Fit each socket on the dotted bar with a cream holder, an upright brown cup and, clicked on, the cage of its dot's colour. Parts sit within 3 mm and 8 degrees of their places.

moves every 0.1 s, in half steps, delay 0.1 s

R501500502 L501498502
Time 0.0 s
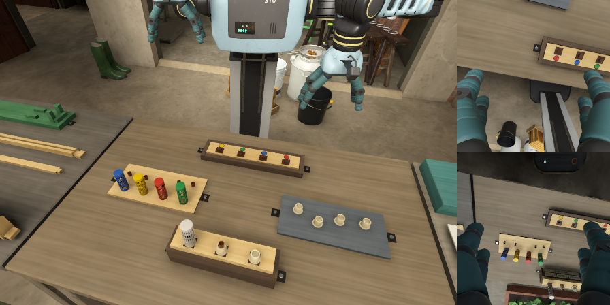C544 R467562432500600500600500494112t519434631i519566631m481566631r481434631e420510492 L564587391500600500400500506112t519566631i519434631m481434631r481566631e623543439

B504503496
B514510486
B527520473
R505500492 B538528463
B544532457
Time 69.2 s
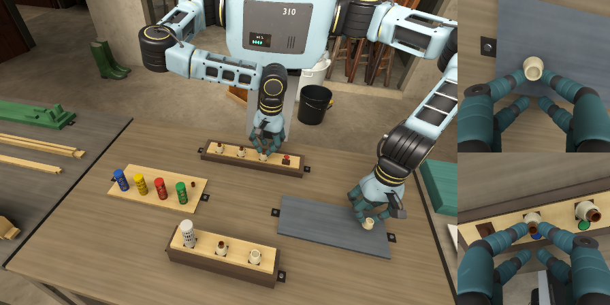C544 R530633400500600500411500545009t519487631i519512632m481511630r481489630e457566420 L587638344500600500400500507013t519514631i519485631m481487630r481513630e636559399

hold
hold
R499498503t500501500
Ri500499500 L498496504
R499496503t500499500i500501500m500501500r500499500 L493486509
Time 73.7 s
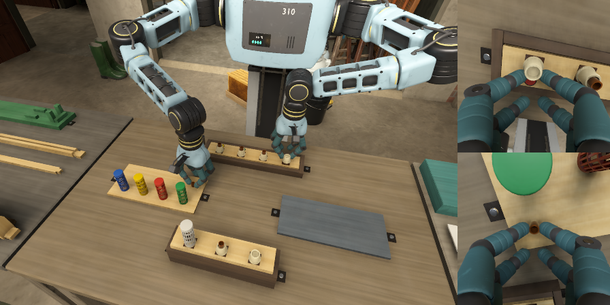C544 R478642375500600500411500545009t519488631i519514632m481512631r481488631e434568435 L545636398500600500400500507013t519514631i519485631m481487630r481513630e618558390

R499488503t500501499i500496498
R499476503t500503499i500495498m500498499r500502499
R501468502i500496499
R501472502
L501500502
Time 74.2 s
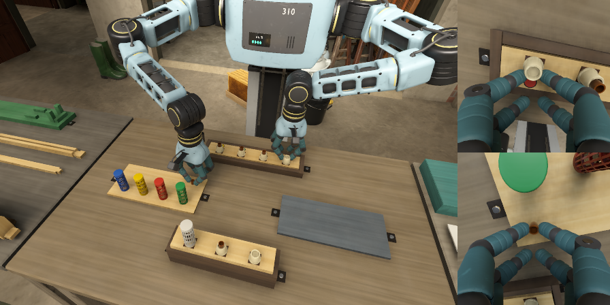C544 R478638376500600499411500545009t519488631i519513631m481509630r481491630e433566436 L545637398500600500400500507013t519514631i519485631m481487630r481513630e618559390

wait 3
R501498502 Lt500498499i500502500
L501498502t500499500i500501500
L501496502t500501500i500499500m500499500r500501500
R501496502 L501494502t500504500i500497500m500496500r500504500
R505488504e502488496 L501488502t500505500i500495500m500494500r500506500e498488501
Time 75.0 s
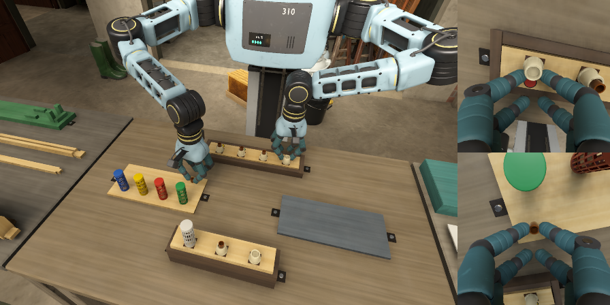C544 R478637375500600500411500545009t519488631i519513631m481509630r481491630e433566436 L545637398500600500400500507014t519515632i519484631m481487630r481513630e618559390

R515476505 L501476502t500514500i500487500m500486501r500513501
R541462515 L505454501t500512500i500490500
R574454524 L513432499t500508500r500509501
R610454533 L530416496
R635462541 L549412489
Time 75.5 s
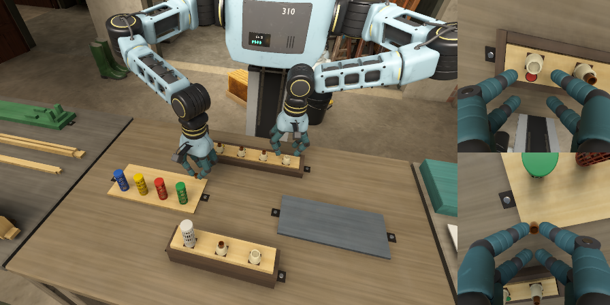C544 R484631377500600499411500545009t519488631i519513631m481509630r481491630e435562433 L546630397500600500400500507039t519528632i519473631m481474631r481526631e621554391

R653472547 L576418483
R659480550 L598428477m500499500r500501500
R664486550 L620446471
R662490551 L632460469
R662494551 L631476470
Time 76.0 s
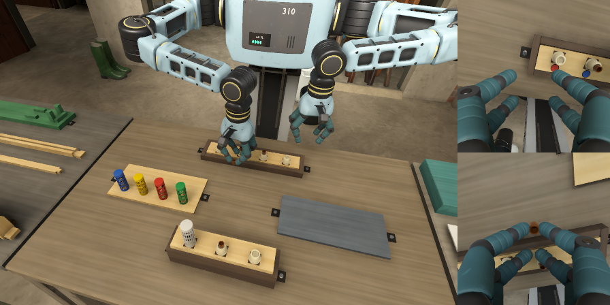C544 R514627386500600499411500545009t519488631i519513631m481509630r481491630e450562423 L562615393499600500400499507039t519528632i519472631m481472631r481528631e641551403

R658498551 L617488473
R643500546t500502500i500495498 L585502483
R620504539 L554512489
R587508530 L527512495
R556512520
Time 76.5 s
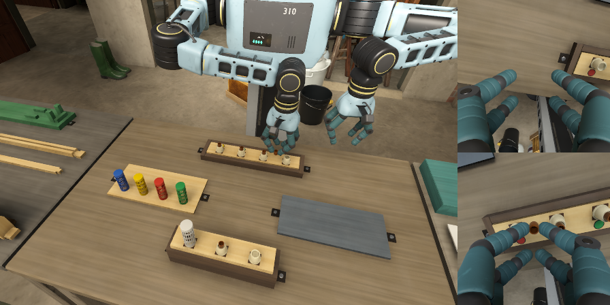C544 R542627394499600500411500545009t519488631i519513631m481509630r481491630e470563416 L581614388499600500400499507039t519528632i519472631m481472631r481528631e652555416

R530510512
hold
L499500503
hold
hold
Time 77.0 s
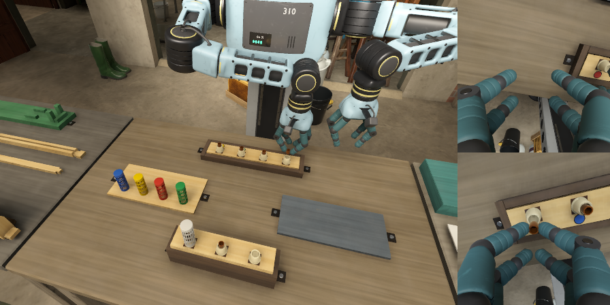C544 R547628395500600500411500545009t519488631i519513631m481509630r481491630e474564416 L582615388500600500400500507039t519528632i519472631m481472631r481528631e653555416

hold
hold
R497500502 L497498502
hold
R495500503
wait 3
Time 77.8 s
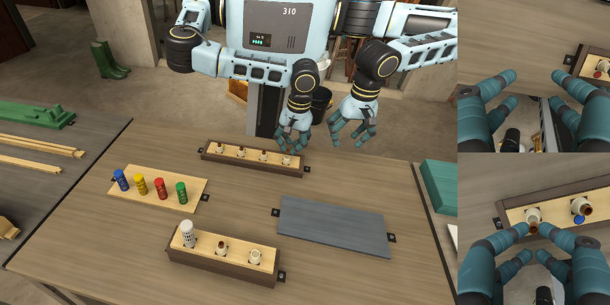C544 R547628396500600500411500545009t519488631i519513631m481509630r481491630e473564416 L582615388500600500400500507039t519528632i519472631m481472631r481528631e653555416

hold
R500506500
R500514500
R500518500
R501518502
R499516503
R499514503
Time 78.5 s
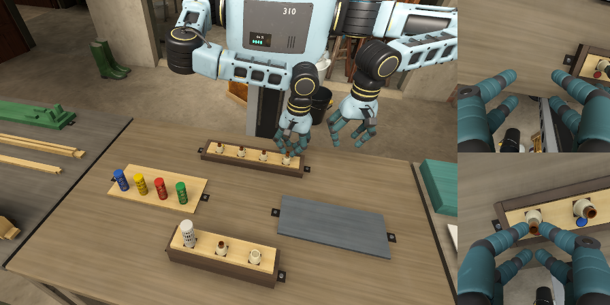C544 R547631395500600500411500545009t519488631i519513631m481509630r481491630e474566416 L582615388500600500400500507039t519528632i519472631m481472631r481528631e653555416

R498512501
R498508501
hold
R499502503
hold
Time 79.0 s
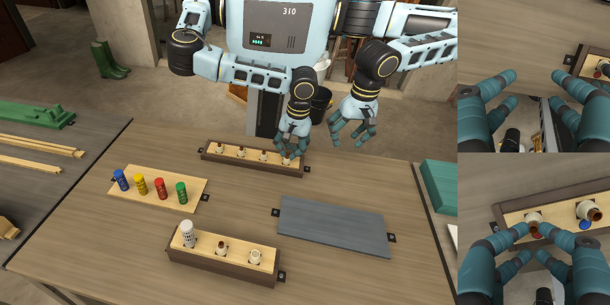C544 R547633395500600500411500545009t519488631i519513631m481509630r481491630e474567416 L582615388500600500400500507039t519528632i519472631m481472631r481528631e653555416

hold
hold
R498498501i500497499
R498496501t500501500i500499500
Rt500499500i500501500m500501500r500499500
R498494501t500497500i500503500m500504500r500496500
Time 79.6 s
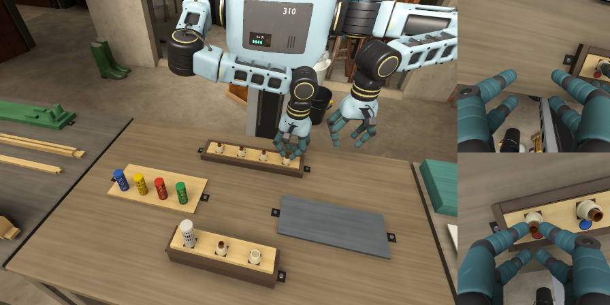C544 R547633395500600500411500545010t519487632i519513631m481509630r481491630e474566416 L582615388500600500400500507039t519528632i519472631m481472631r481528631e653555416

R498486504t500494500i500505500m500506500r500494500
R494476501t500483500i500516500m500517501r500483501
R477460497500496500500m500517501r500483501
R453450488500492500500m500514501r500486501
R415448478500486500500
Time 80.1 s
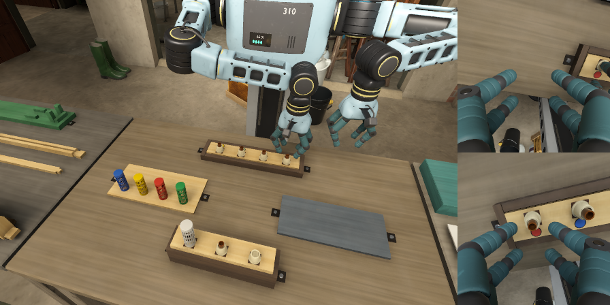C544 R545628394500600500410500544041t519471632i519528632m481526631r481474631e472564416 L582615388500600500400500507039t519528632i519472631m481472631r481528631e653555416

R380452466500480500500m500504500r500496500
R353464459501476502500
R341474454501474502500
R335482453501474502500
R333488452500474500500
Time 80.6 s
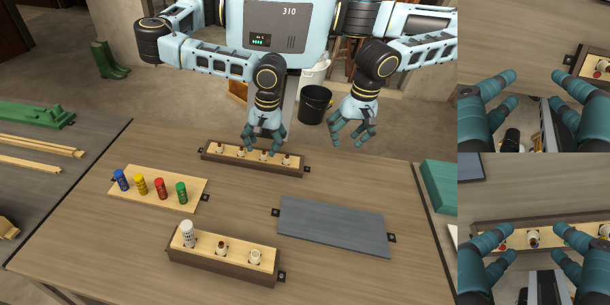C544 R519621386500600500405500530044t519470632i519530631m481530631r481470631e451560422 L582615388500600500400500507039t519528632i519472631m481472631r481528631e653555416

R333492452500474500500
R333496452500472500500
R332498450499472503500
R332498450499472503500
R332498450499474503500
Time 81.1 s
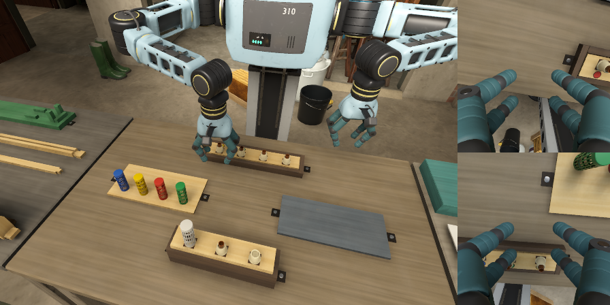C544 R490620378501600500401501514044t519470632i519530631m481530631r481470631e437560431 L582615388500600500400500507039t519528632i519472631m481472631r481528631e653555416

R335500453499474503500e463494536
R349502456498476501500
R369504463498478501500
R403508473498484501500
R434512483
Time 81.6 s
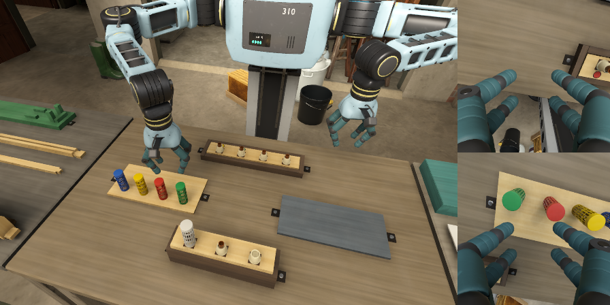C544 R459621368501600500400501497044t519470632i519530631m481530631r481470631e430559439 L581615388500600500400500507039t519528632i519472631m481472631r481528631e653555416

R464510491499494503500
hold
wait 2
R499498503500500500500
hold
R501500502t500506499i500494499m500495500r500505500
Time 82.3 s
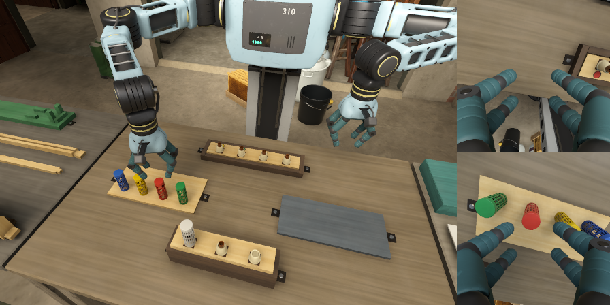C544 R455622367500600500400500494044t519470632i519530631m481530631r481470631e429560439 L581615388500600500400500507039t519528632i519472631m481472631r481528631e653555416

R504510502
R505522501i500495500
R505530501t500505500i500495500m500495500r500505500
R505532501i500496500m500495500r500505500
R503528501t500504500i500495500
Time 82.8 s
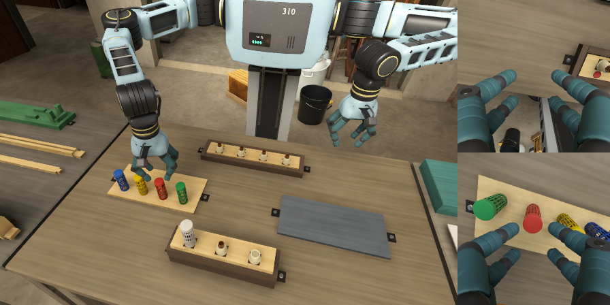C544 R456626367500600500400500494029t519478631i519523631m481523631r481477631e430561439 L581615388500600500400500507039t519528632i519472631m481472631r481528631e653555416

R501520502t500504500i500495500m500496500r500504500
Rt500504500m500496500r500504500
R499506503t500504500i500495500m500496500r500504500
Rt500499500i500501500m500496500r500504500
Rm500496500r500504500
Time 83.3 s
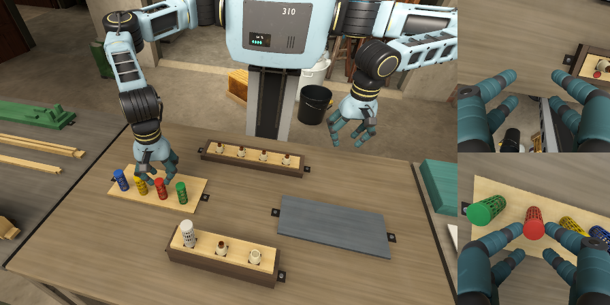C544 R456629367500600500400500494022t519481631i519519631m481518631r481482631e430562438 L582615388500600500400500507039t519528632i519472631m481472631r481528631e653555416

Rm500496500r500504500
Rm500496500r500504500
Rm500496500r500504500
Rm500496500r500504500
Rm500496500r500504500
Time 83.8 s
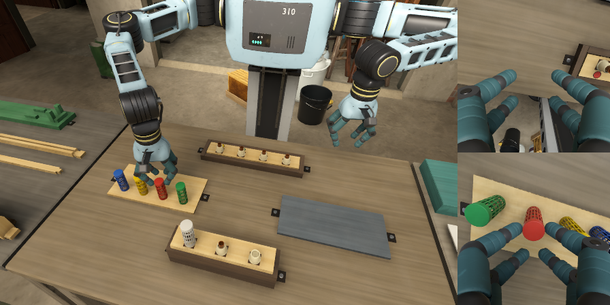C544 R456629367500600500400500494025t519480631i519520631m481512631r481488631e430562438 L581615388500600500400500507039t519528632i519472631m481472631r481528631e653555416

Rt500503500i500494499m500496499r500504499
Rt500504500i500495500m500496500r500504500
Rt500505500m500496500r500504500
Rt500499500i500501500
R501498502m500496501r500504501
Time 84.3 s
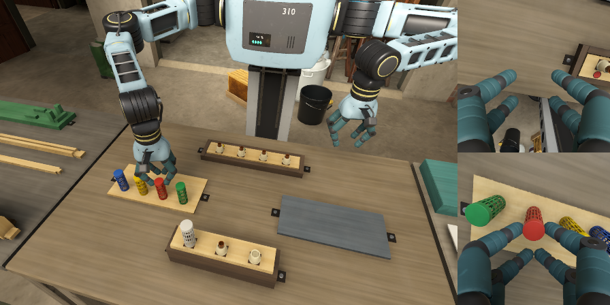C544 R456629367500600500400500494023t519481631i519520632m481507631r481493631e430562438 L582615388500600500400500507039t519528632i519472631m481472631r481528631e653555416

R501492502t500504499i500493498m500497499r500503499
R501484502t500509497i500487496m500492496r500508496
R499468503t500512496i500482494m500487492r500513492
R499458503
R499464503
hold
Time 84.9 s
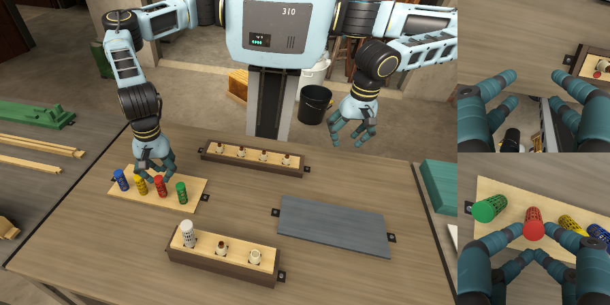C544 R456625367500600500400500494019t519482631i519518631m481506630r481494630e430561439 L581615388500600500400500507039t519528632i519472631m481472631r481528631e653555416

hold
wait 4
R501498502
hold
hold
R502484503
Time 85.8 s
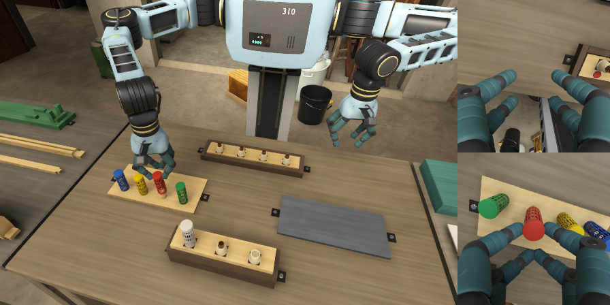C544 R456623367500600500400500494019t519482631i519518631m481506630r481494630e430560439 L581615388500600500400500507039t519528632i519472631m481472631r481528631e653555416

R502468503
R511444507
R528428512
R565430524
R602438535
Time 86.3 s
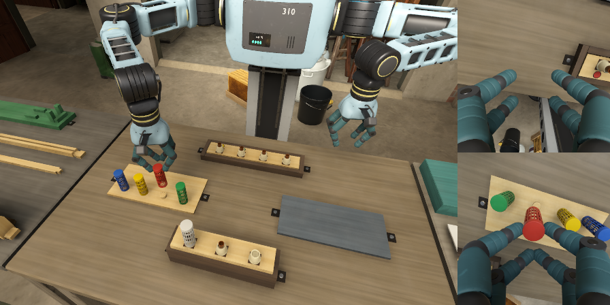C544 R459613368500600499400500495019t519482631i519518631m481506630r481494630e430557439 L581615388500600500400500507039t519528632i519472631m481472631r481528631e653555416

R637458547
R654474553e534484466
R664490559500500500500e545484458
R667496560
R670500560500500500500
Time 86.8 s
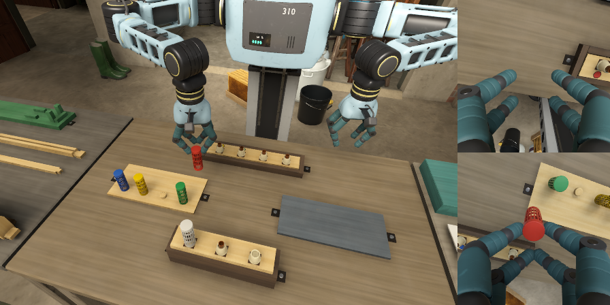C544 R488608377499600499400499495019t519482631i519518631m481506630r481494630e436553433 L582615388500600500400500507039t519528632i519472631m481472631r481528631e653555416

R670500560
R670500560
R670500560
R670500560
R665502561
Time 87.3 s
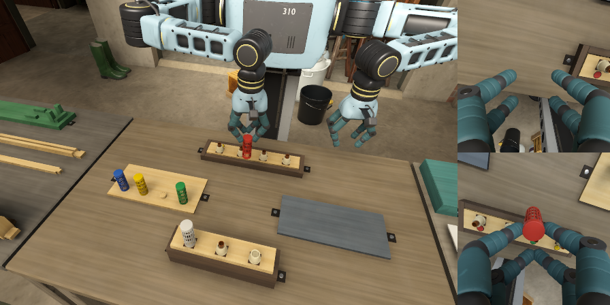C544 R520608388498600499400498494019t519482631i519518631m481506630r481494630e453552422 L582615388500600500400500507039t519528632i519472631m481472631r481528631e653555416

R651508555
R630516547
R592530534499500498500
R554542521
R525544511
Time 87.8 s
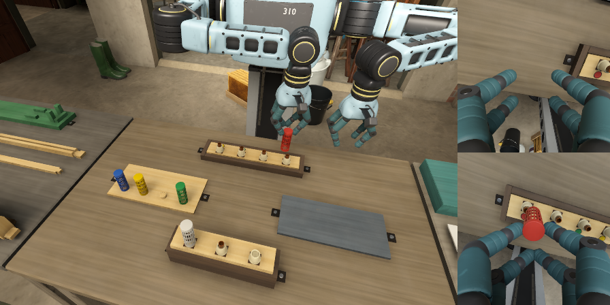C544 R543611395498600499400498494019t519482631i519518631m481506630r481494630e469553417 L582615388500600500400500507039t519528632i519472631m481472631r481528631e653555416

R509542507
R502534503
R500528504
R499524503
R499522503
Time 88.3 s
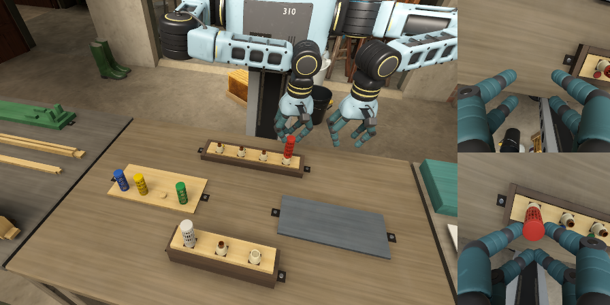C544 R545619396499600499400499495019t519482631i519518631m481506630r481494630e472557416 L582615388500600500400500507039t519528632i519472631m481472631r481528631e653555416

R498522501
R498524501
R498522504
R499516503
R499510503
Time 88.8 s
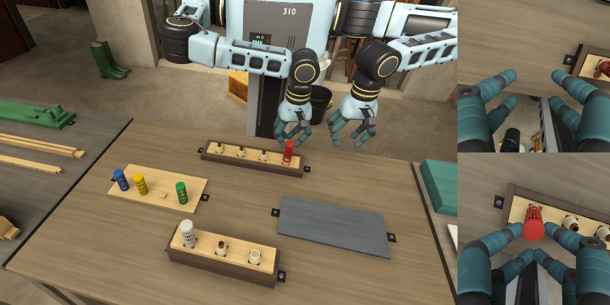C544 R545623396499600499400499494019t519482631i519518631m481506630r481494630e472559416 L582615388500600500400500507039t519528632i519472631m481472631r481528631e653555416

hold
hold
hold
Rt500505498i500492497m500494497r500506497 Lt500494500i500506500m500505500r500495500
R499498503t500499500i500499500m500501500r500500501
Rt500498500i500502500m500502500r500498500 Lt500494500m500505500r500495500
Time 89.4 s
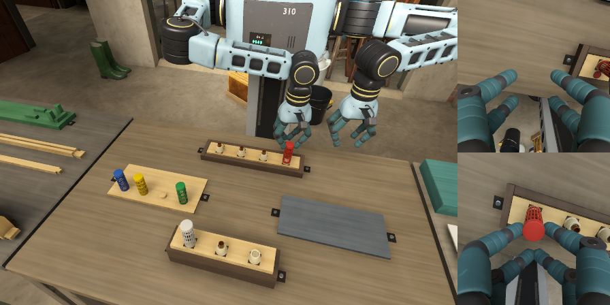C544 R545624396499600499400499495021t519482631i519519631m481506630r481494630e472559416 L582615388500600500400500507032t519524632i519476631m481475631r481525631e653555416

R499494503t500496500i500504500m500504500r500496500 Lt500494500i500506500m500505500r500495500
R497486502t500490500i500510500m500516500r500484500 Lt500494500i500506500m500505500r500495500
R494476501501500497500t500486500i500514500m500521501r500479501 L498498504t500494500i500506500m500505500r500495500
R476464498501498497500t500492500i500508500r500481501 L496490505t500494500i500506500m500505500r500495500
R452456493t500498500m500511500 L491480505t500494500i500506500m500505500r500495500
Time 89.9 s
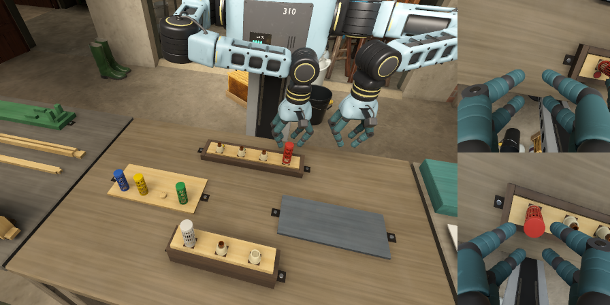C544 R544621396500600499400500494045t519469631i519530631m481524631r481476631e471558416 L582615388500600500400500507016t519515632i519484631m481482631r481518631e653555416

R410462485502496499500 L472468507t500494500i500506500m500505500r500495500e483476480
R374472479500496500500m500503500 L447460513t500494500i500506500m500505500r500495500e464470459
R348484474500494500500 L409462519t500494500i500506500m500505500r500495500e436458431
R333492473500492500500 L378470525t500494500i500506500m500505500r500495500e405458410
R329496473501492502500 L358486530i500506500m500505500r500495500
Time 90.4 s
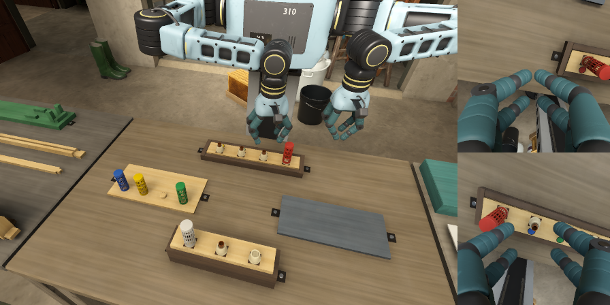C544 R522616392501600499400501491044t519470631i519530631m481530631r481471631e452555422 L571609390500600500400500507000t519506632i519492632m481489631r481511631e645549407

R326498472501492502500 L354500532m500505500r500495500
R326500472501494502500 L369520533t500498499i500504499m500505500r500495500
R326500472501494502500 L393532528t500496498i500506498m500503499r500497499
R326500472501494502500 L428538519i500507497m500503498r500497498
R328498471501492502500 L459536513m500503498
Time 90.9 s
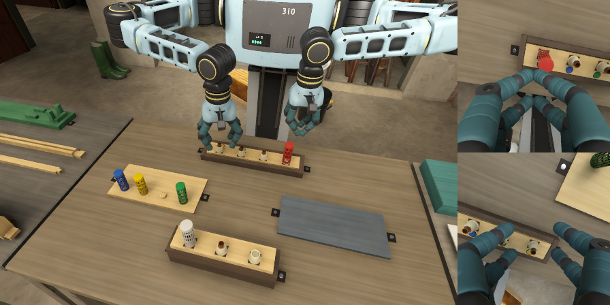C544 R489616386501600500401501486044t519470631i519530631m481530631r481471631e432556437 L547612395501600500400501507000t519506632i519493632m481493631r481507631e622546393

R328498471499492503500e446496566 L481526507t500496498i500508497m500504498r500496498
R328498471499492503500 Lt500495497i500508496
R328498471499494503500 Lt500496498
R328500471500494500500 Li500507497
R329502470500494500500
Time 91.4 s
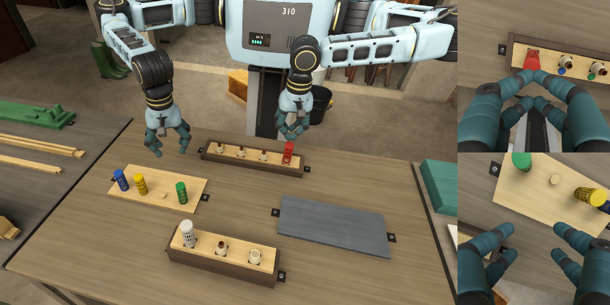C544 R459616380500600500402500482044t519470631i519530631m481530631r481471631e424556447 L545615396500600500400500507000t519506631i519494632m481493631r481507630e620548391

R333506473498492501500 Lt500496498i500506497
R351516476
R375528481499494503500
R415534485 Lt500497498i500506497
R451534492
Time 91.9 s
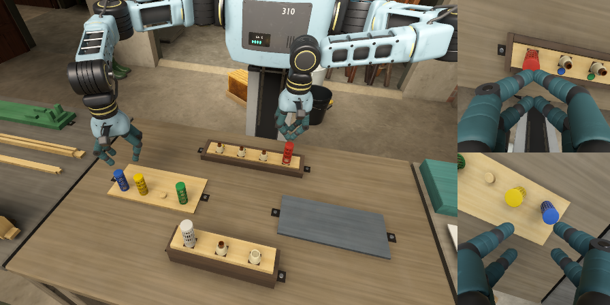C544 R428619375501600500403501478044t519470631i519530631m481530631r481471631e421558451 L544615396500600500400500507000t519506631i519494632m481493631r481507630e620548391

R479524496
R493514500 Li500505497
hold
Lt500497499
Li500505498
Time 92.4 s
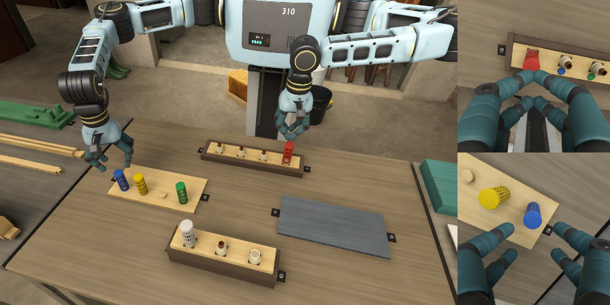C544 R425623374500600500403500477044t519470631i519530631m481530631r481471631e421559451 L544615396500600500400500507000t519506631i519493631m481493631r481507630e620548391

hold
hold
Lt500498499i500505498
R503498501 L504500502
R504498500 L505500501i500504498
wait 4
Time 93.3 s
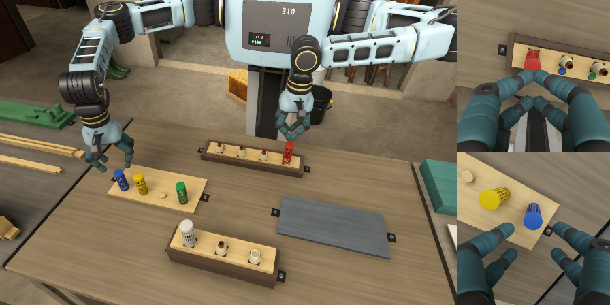C544 R426623374500600500403500477044t519470631i519530631m481530631r481471631e421559451 L545615396500600500400500507000t519506631i519493631m481493631r481507630e620548391

R502510503t500505500i500494500m500495500r500505500 L504514502
R502520503 L504528502
R504528502t500505500m500495500r500505500 L504534502
R503530501t500505500i500494500m500495500r500506500 L504532502
R503526501t500505500i500494500m500495500r500506500 L504528502
R501520502t500505500i500494500m500495500r500506500 L504526502
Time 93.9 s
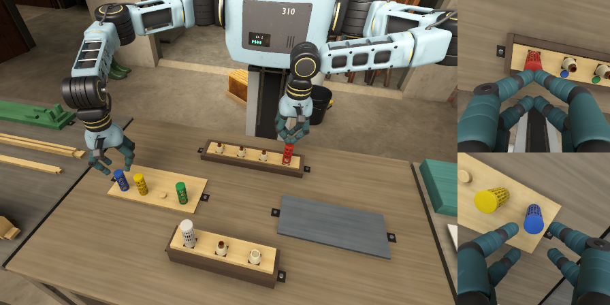C544 R426627374500600500403500477031t519477631i519523631m481524631r481477631e422561450 L545620396500600500400500507000t519506631i519494631m481493631r481507630e620550391

Rt500505500i500494500m500495500r500506500 L503528501t500495497i500509496m500509496r500491496
R502506499t500505500i500494500m500495500r500506500 L503528501t500491496i500515493m500514493r500487493
Rt500500501i500499500m500495500r500506500 L503528501
Rt500499500m500495500r500506500 L503524501t500490497
Rm500495500r500506500 L503512501i500515494e497500499
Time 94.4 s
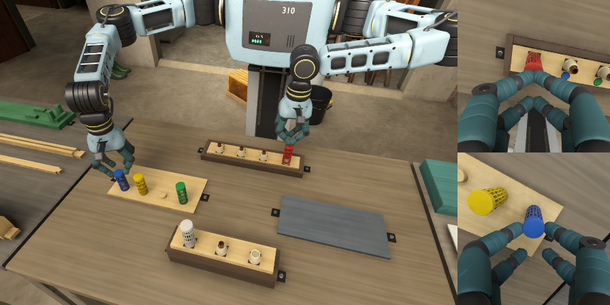C544 R426629375500600500403500477022t519481632i519519632m481517631r481485631e422562450 L545621396500600498400500507000t519505629i519494629m481494630r481506630e620550391

Rm500495500r500506500 L503498501
Rm500495500r500506500 L503478501i500516494
Rm500495500r500506500 L501462502t500490496
Rm500495500 L501460502
Rm500495500 L500470504i500517492r500488494
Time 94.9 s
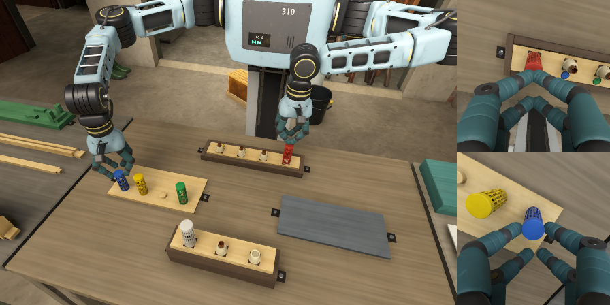C544 R426629374500600500403500477023t519480631i519519632m481510631r481494631e422562450 L545618396500600500400500507000t519505631i519494631m481494630r481506630e620548391

Rm500495500
Rt500503499i500495498m500497498r500504498
Rt500507498i500489496m500492496r500510495
Rt500510497i500484494m500487493r500515492
R501492502t500510496i500484494m500486493r500515492 L501500502t500492497i500512494m500508496r500492496
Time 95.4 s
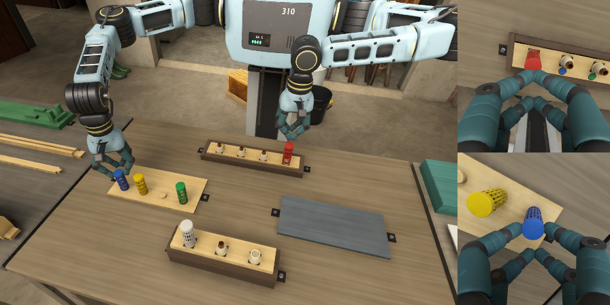C544 R426629374500600500403500477021t519481631i519518631m481507631r481495631e422562450 L545615396500600500400500507000t519505631i519494631m481494630r481506630e620547392

R502484503 Lt500497499i500506498m500502499r500498499
R501468502 Li500505498
R501458502 Lr500498499
R501464502 Lt500497498
R502476503 Li500505497
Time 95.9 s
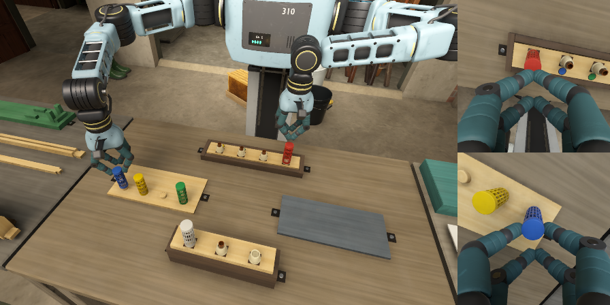C544 R426625374500600500403500477019t519482630i519517631m481507631r481496631e421560451 L545615396500600500400500507000t519506631i519494632m481493630r481507630e620547392

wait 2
Lt500497499
Lt500498499
R503496501 L503500501
R503486501 L509498499i500504498
R504470502 L521498497
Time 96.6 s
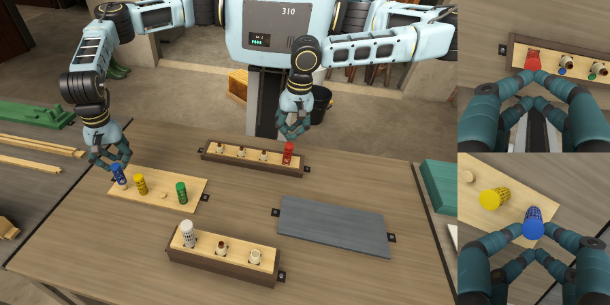C544 R426623374500600500403500477019t519482630i519517631m481507631r481496631e421560451 L545615396500600500400500507000t519506631i519494631m481493630r481507630e621547392

R512448505 L543498491
R528432509e499474505 L564500486
R565430520497500499500e496468509 L580500483
R602440528e494474510 L587500482e578506547
R636458538e499482503 L574500484e564506541
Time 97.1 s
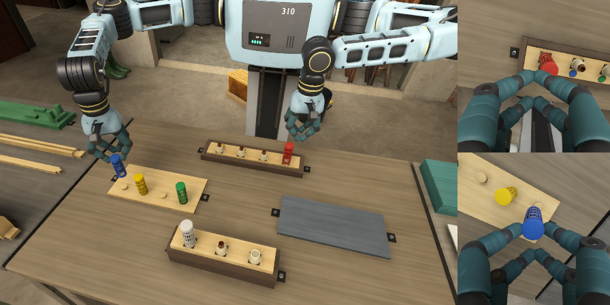C544 R431613375500600499403500477019t519482630i519517631m481507631r481496631e421555453 L554615393499600500400500507000t519506631i519494631m481493630r481507630e632549397

R655476543 L556498488
R665490547 L534500494t500498499
R669496547
R670500549501500497500
R672500548
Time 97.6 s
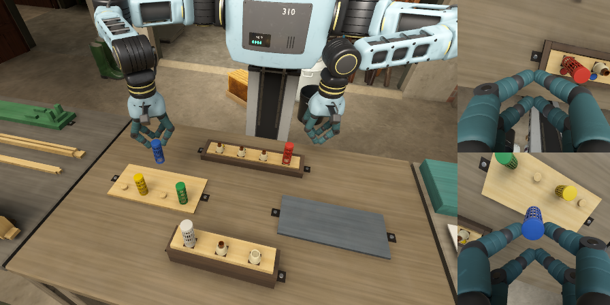C544 R460609383500600498403499477019t519482630i519517631m481507631r481496631e422553449 L563615391500600500400500507000t519506631i519494631m481493630r481507630e638549402

R673500549e544490437
R673500549 Lt500498499r500497499
R673500549
R671502550500500496500
R670502549 Li500503498
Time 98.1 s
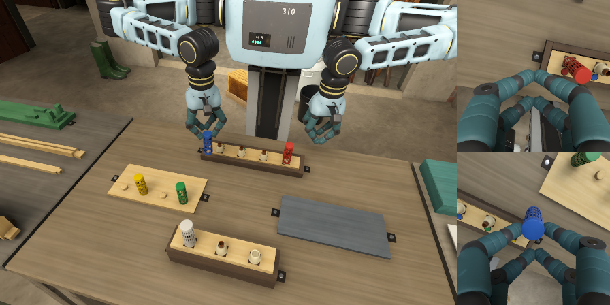C544 R493608391500600498403500477019t519482630i519517631m481507631r481496631e433552436 L563615391500600500400500507000t519507631i519494631m481493630r481507630e638549402

R667502548
R654508544
R632516539
R593532529
R555542519498500497500
